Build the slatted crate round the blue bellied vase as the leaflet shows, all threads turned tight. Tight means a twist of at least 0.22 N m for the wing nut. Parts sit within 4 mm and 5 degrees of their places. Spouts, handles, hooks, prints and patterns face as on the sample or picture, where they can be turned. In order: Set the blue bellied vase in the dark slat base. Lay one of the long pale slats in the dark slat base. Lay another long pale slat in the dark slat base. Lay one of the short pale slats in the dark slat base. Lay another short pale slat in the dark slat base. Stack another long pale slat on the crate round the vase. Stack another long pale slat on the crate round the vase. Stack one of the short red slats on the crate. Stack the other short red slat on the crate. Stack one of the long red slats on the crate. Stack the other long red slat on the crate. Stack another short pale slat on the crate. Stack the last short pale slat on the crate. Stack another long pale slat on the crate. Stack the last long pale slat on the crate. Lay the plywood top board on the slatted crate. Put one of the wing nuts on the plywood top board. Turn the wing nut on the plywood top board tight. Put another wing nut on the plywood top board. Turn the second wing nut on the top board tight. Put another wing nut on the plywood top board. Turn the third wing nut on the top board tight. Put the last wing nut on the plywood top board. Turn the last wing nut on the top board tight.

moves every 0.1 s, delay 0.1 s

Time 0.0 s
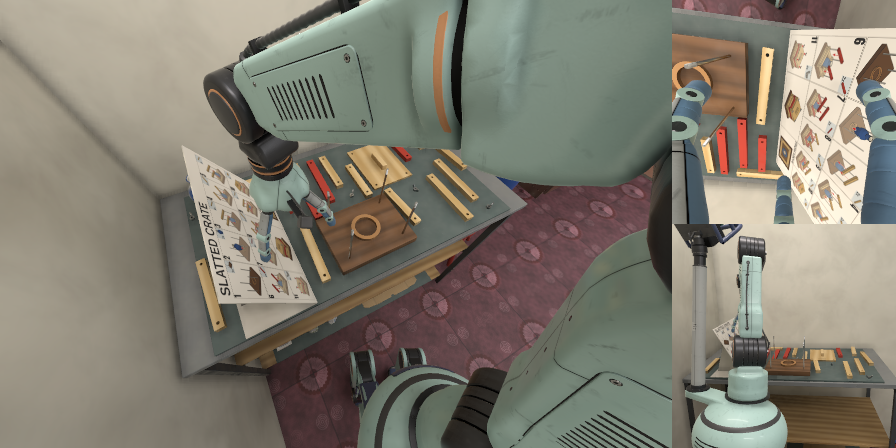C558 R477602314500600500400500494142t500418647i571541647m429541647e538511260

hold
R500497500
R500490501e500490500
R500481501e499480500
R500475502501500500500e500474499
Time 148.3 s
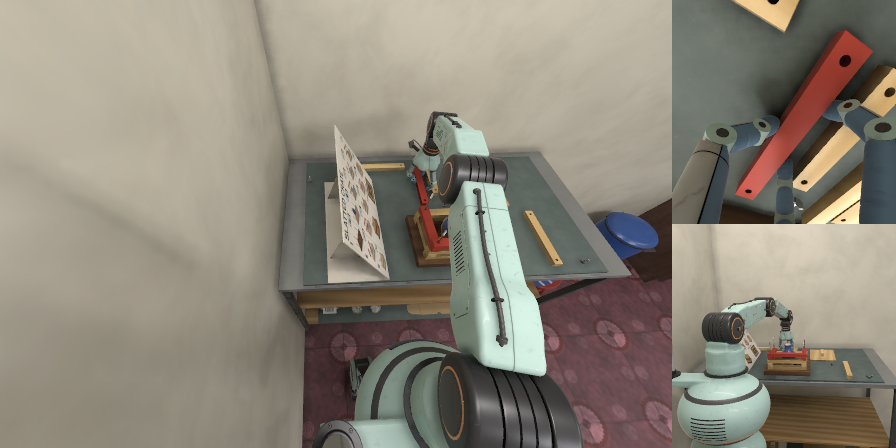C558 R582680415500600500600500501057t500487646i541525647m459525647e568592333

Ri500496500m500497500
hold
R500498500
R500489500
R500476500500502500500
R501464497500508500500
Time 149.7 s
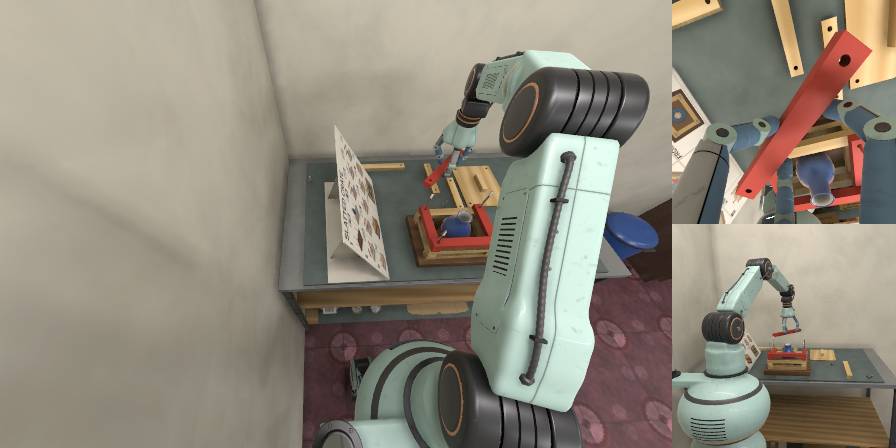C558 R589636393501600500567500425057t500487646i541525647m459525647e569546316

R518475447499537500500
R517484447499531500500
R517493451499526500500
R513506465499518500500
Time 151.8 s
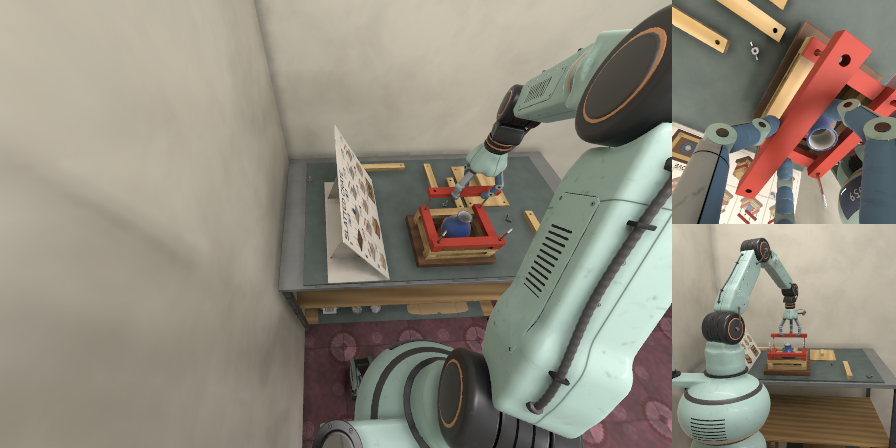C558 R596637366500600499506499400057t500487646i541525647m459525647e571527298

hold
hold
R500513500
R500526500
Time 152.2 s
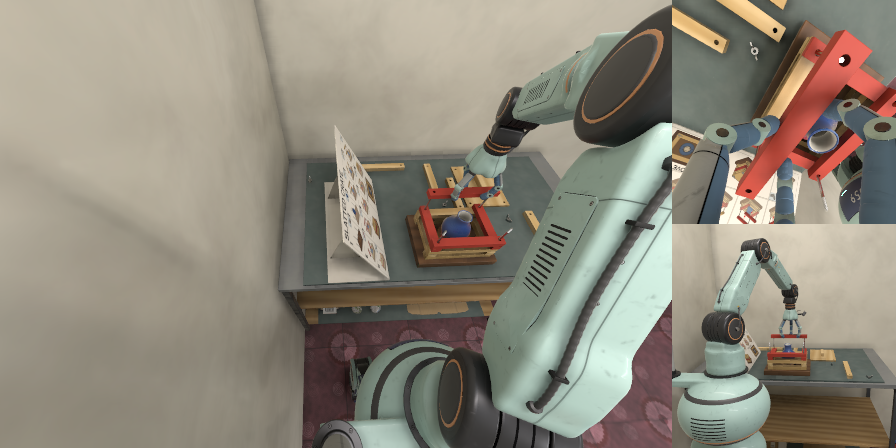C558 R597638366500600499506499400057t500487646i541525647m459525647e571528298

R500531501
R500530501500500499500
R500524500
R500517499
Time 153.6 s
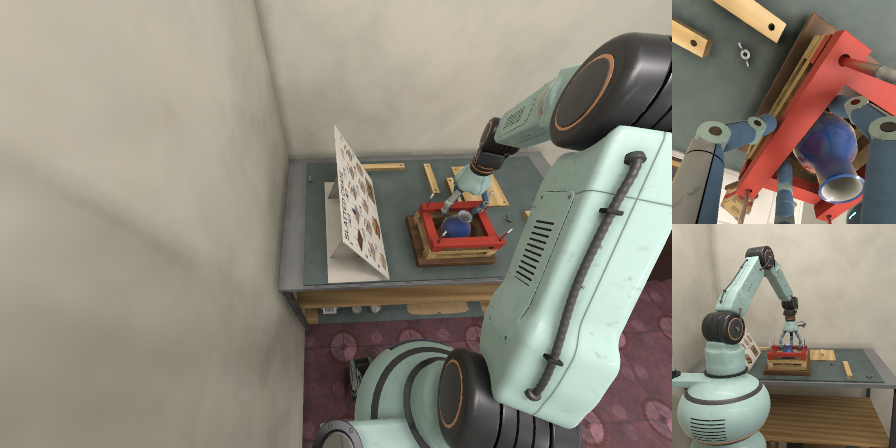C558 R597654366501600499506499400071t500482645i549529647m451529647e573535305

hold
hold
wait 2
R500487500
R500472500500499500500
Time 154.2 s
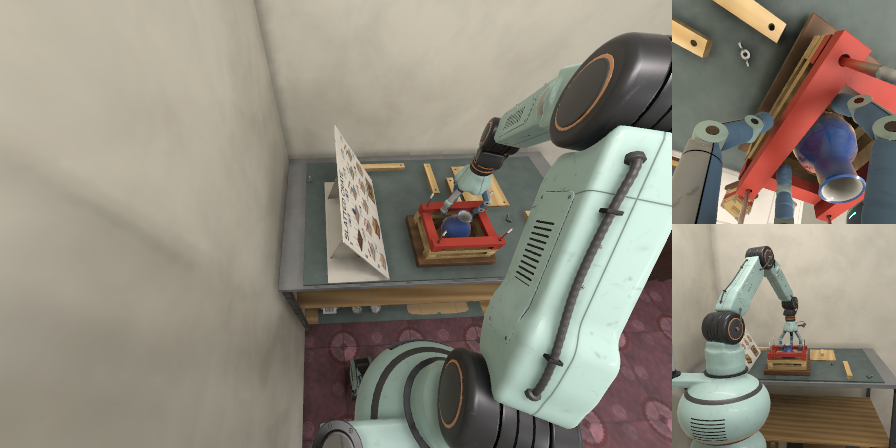C558 R597654366501600499506499400075t500479646i550529646m450529646e573535305

R499460501500497500500
R499458505499493500500
R499472524499483499500
R499491544500472499500
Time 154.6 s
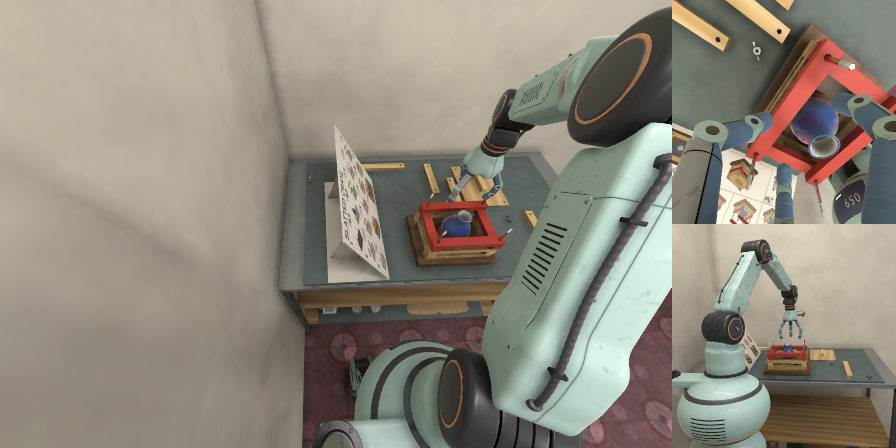C558 R596637369501600499514499401075t500479646i550529646m450529646e571529300

R498511553500464498500
R499525550500461498500
R498532546500459498500
R499534542501459498500
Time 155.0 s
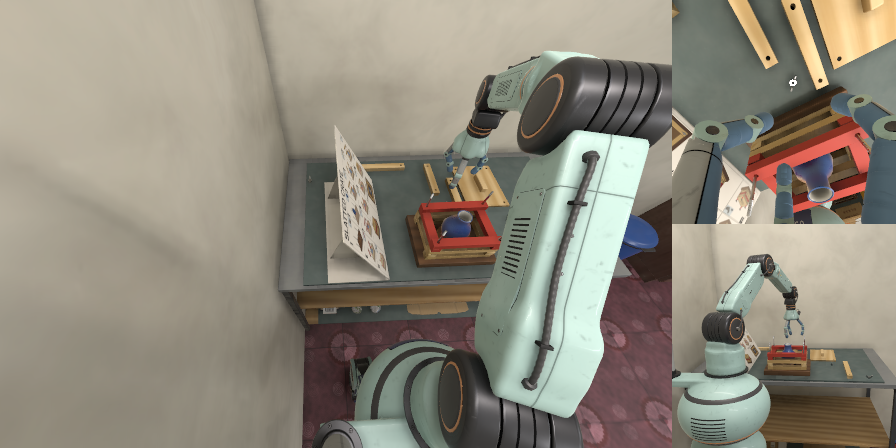C558 R596643390504600499564497423075t500479646i550529646m450529646e571542312

R498537542502458498500
R498539541503460499500
R499541540502464499500
R500541537502469499500
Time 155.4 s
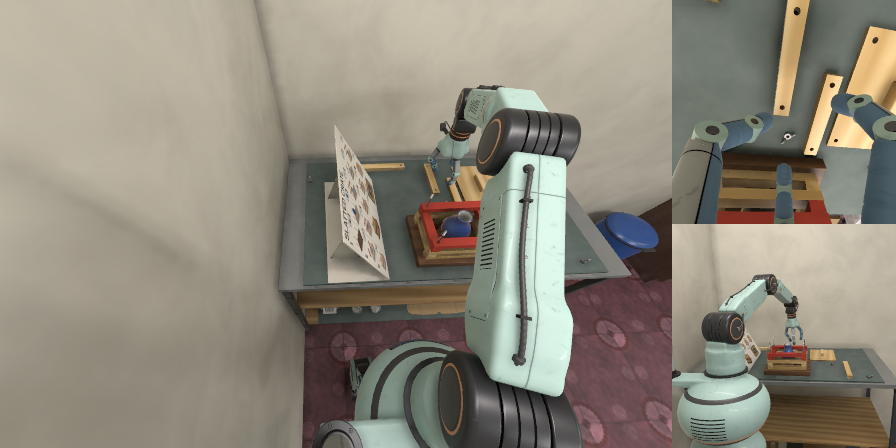C558 R595659408505600503596496474075t500479646i550529646m450529646e572564325

R500535527502477499500
R500527517502486500500
R500514509502494500500
R500506503501498500500
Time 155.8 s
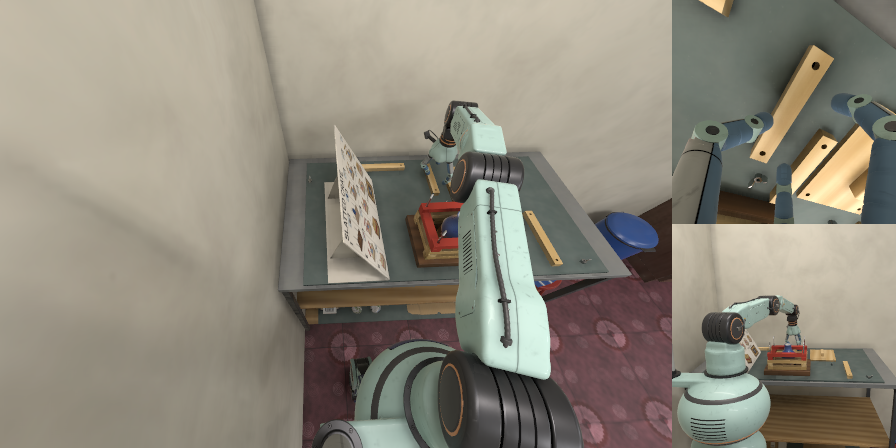C558 R595672418504600506600496503075t500479646i550529646m450529646e573590331

hold
R500500500
R500501500
R499508500
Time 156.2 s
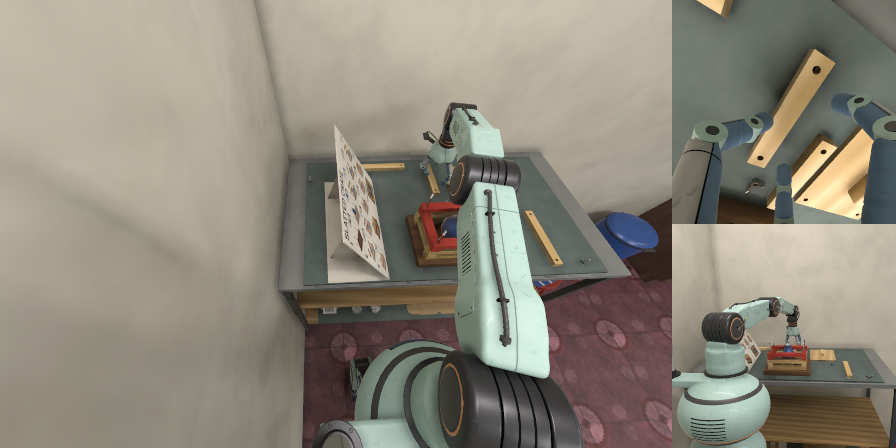C558 R595673419504600507600496504075t500479646i550529646m450529646e573592331

R499515500500499500500
R499518500
R500516500
R500509500
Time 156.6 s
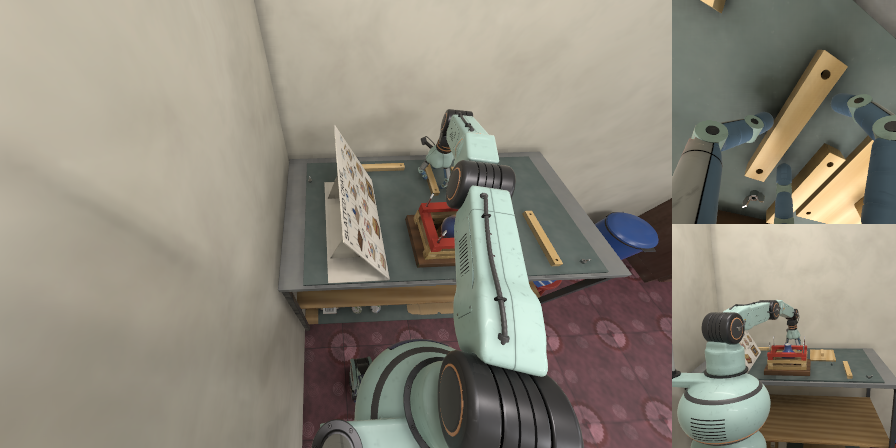C558 R594679419504600507600496505075t500479646i550529646m450529646e573596332

hold
hold
Rt500504501i493496500m507496500
Rt500507498m501500500
Rt500508498i493496500m507496500
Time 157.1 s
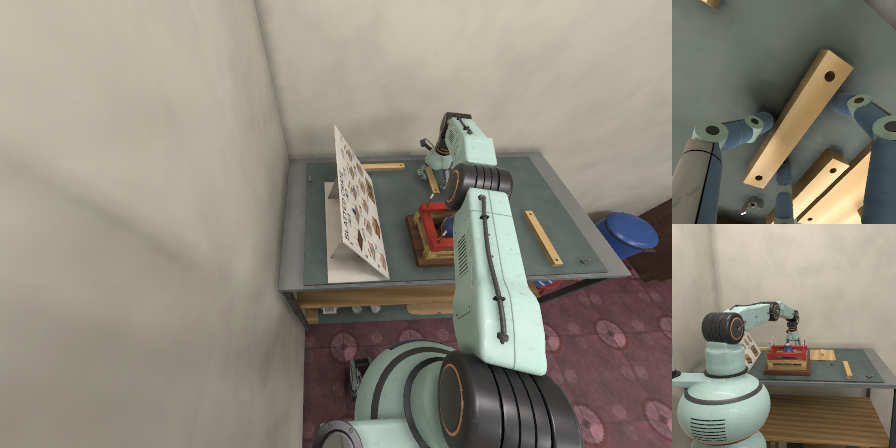C558 R594680419504600507600496505074t500480646i550528646m450529646e573598332

Rt500509497i494497500m507496500
Rt500507498i495497501
Rt500506499i495497501m507495500
Rt500506499m506494500
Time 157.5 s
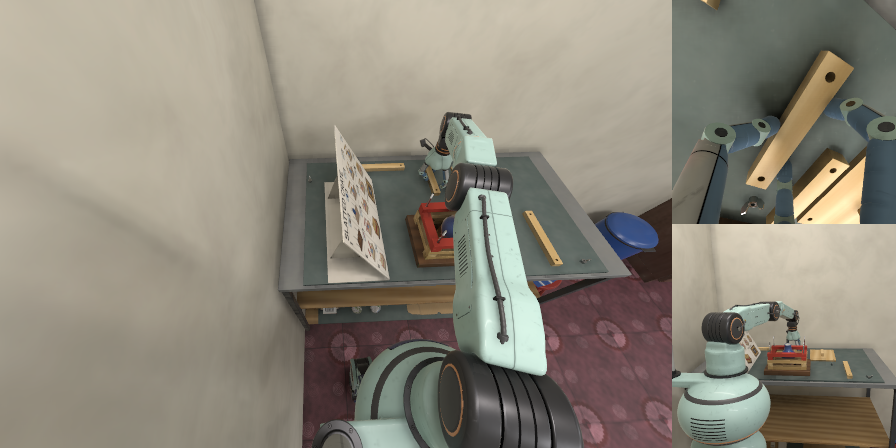C558 R594680419504600507600496505059t500487645i543526647m456526646e573597332

Rt500506499m505494500
Rt500508498i498496500m502495500
hold
Rt500507497i499496500m501495500
hold
R501499500
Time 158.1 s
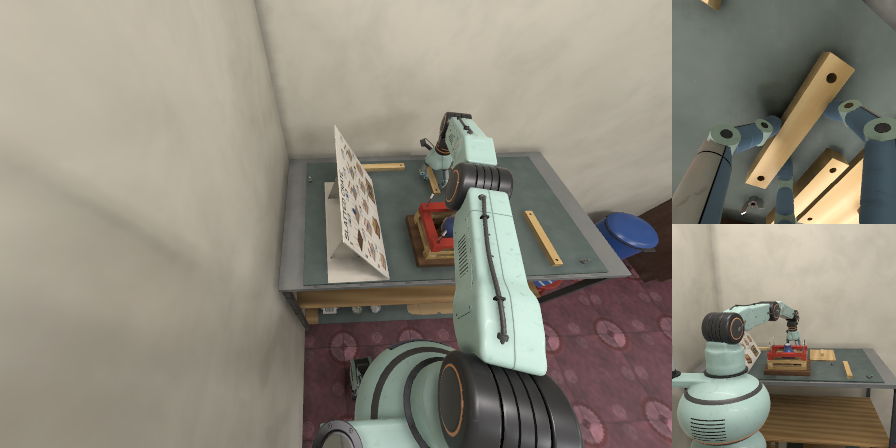C558 R594680419504600507600496505057t500488647i541526648m458526647e573597332

R501490500
R500479499
R497469492
R495464484
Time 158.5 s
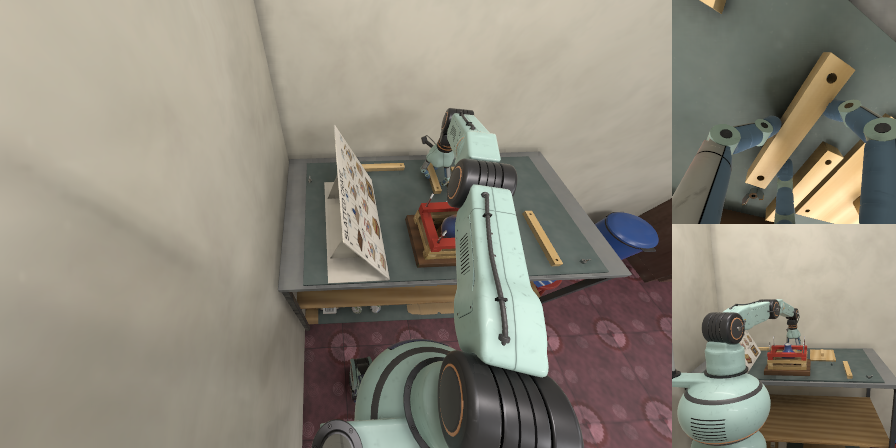C558 R595676418504600507600496505057t500488647i541527648m458526647e573593331

R492461473
R490461464
R488460457
R487464455
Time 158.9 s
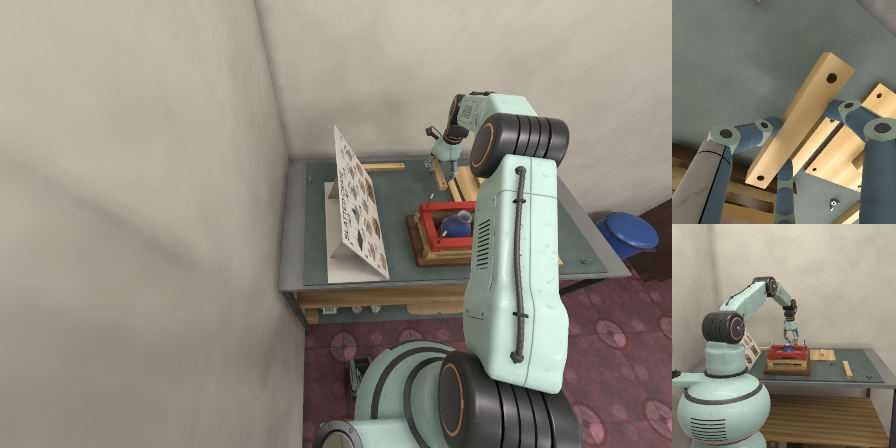C558 R591659408504600508600496505057t500488647i541527648m458526647e571562324

R487467455
R487468454
R487469452498499501500
R486470451
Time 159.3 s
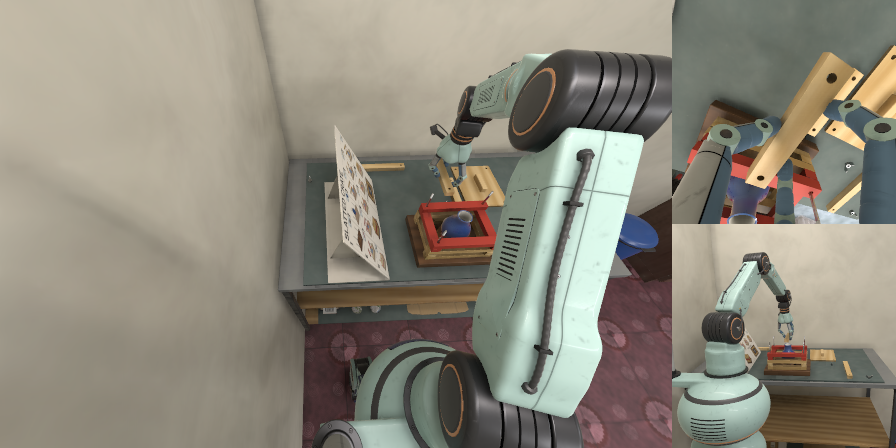C558 R586644388504600508600496505057t500488647i541527648m458526647e566537309

R486473451
R486475451
R486480451
R487487455
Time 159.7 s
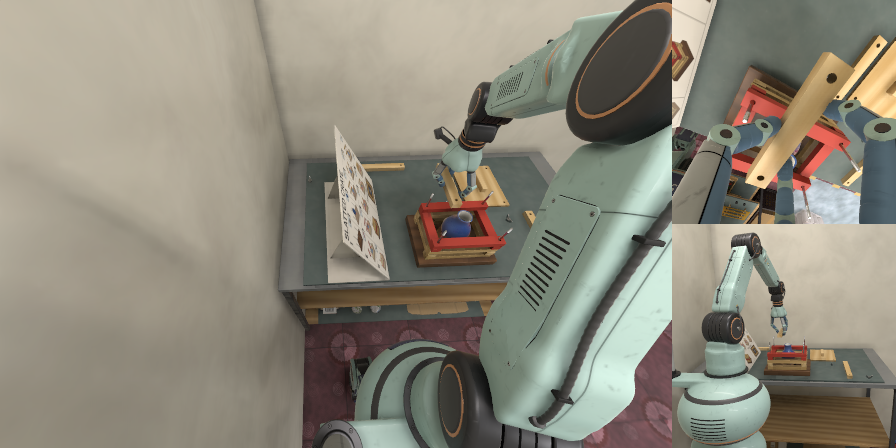C558 R580631366503600507600496506057t500488647i541527648m458526647e561521291

R490499466
R494509480
R497509491
hold
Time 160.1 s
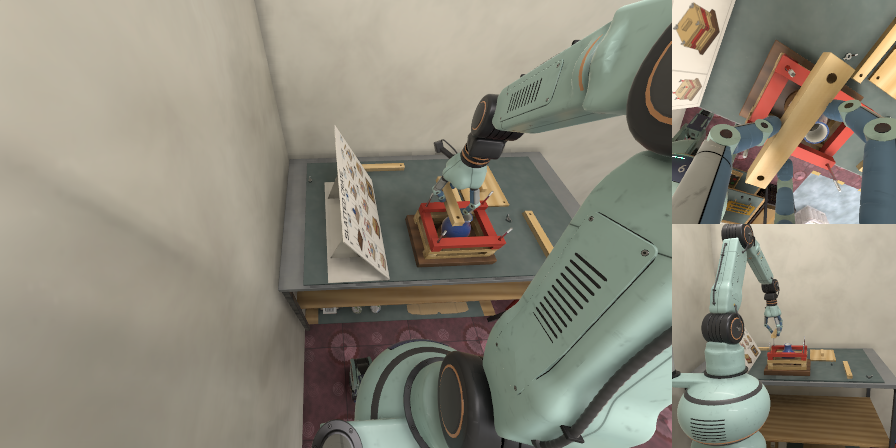C558 R575630351503600507600496506057t500488647i541527648m458526647e559514280

hold
hold
R496501497
R491503494
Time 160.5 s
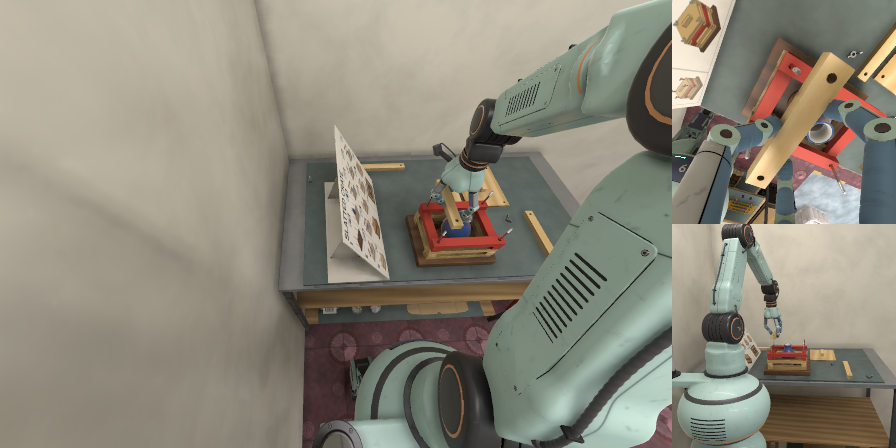C558 R575631350503600506600496506057t500488647i541527648m458526647e558514280

R488504493501500501500
R489504494
R494505496
R498506499
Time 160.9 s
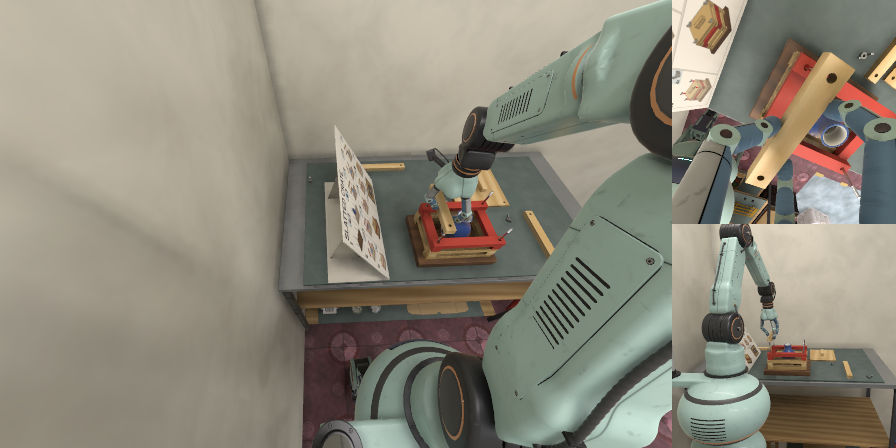C558 R570633348502600507600497506057t500488647i541527648m458526647e557513278

R500507500
R500507500
R500507500
R500507500
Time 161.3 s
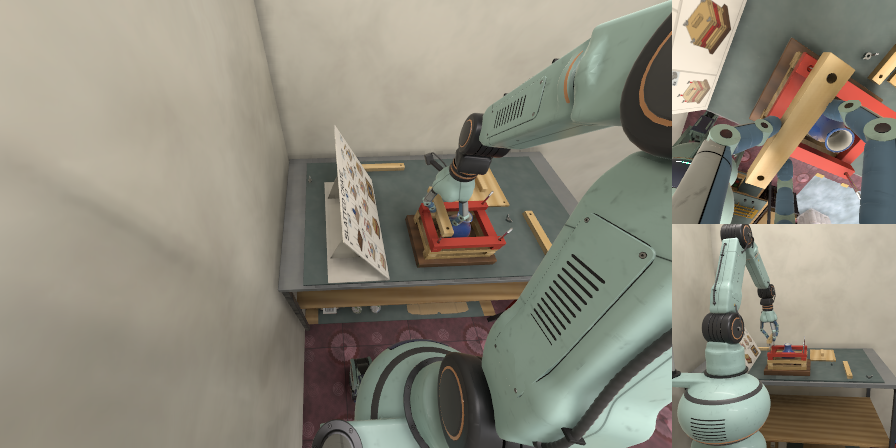C558 R570636347502600507600497506057t500488647i541527648m458526647e557514279

R500505500
hold
hold
hold
R500510500
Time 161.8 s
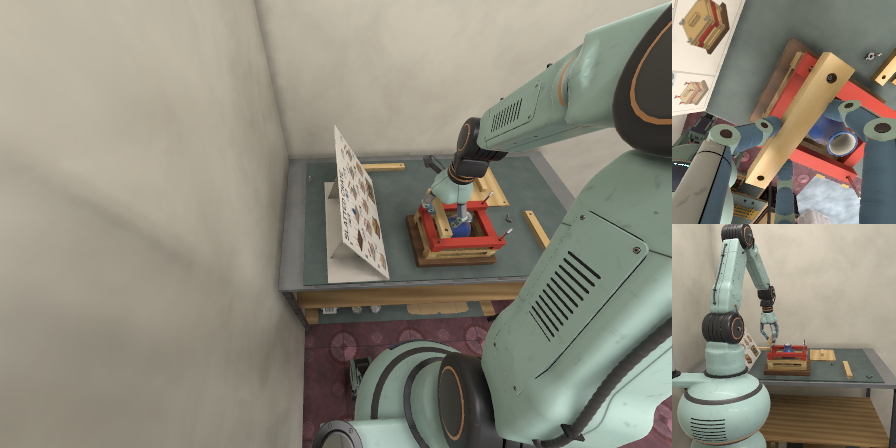C558 R570637347502600507600497506057t500488647i541527648m458526647e557515281

R501520500
R501523500500499499500
R500521500
R499517500500500500500
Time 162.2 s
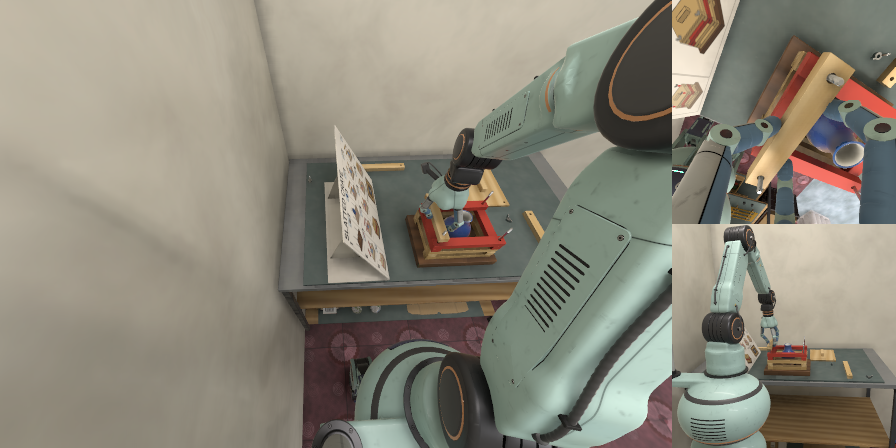C558 R571644347503600507600497506057t500488647i541527648m458526647e558517285

R500511500
R500506500
hold
hold
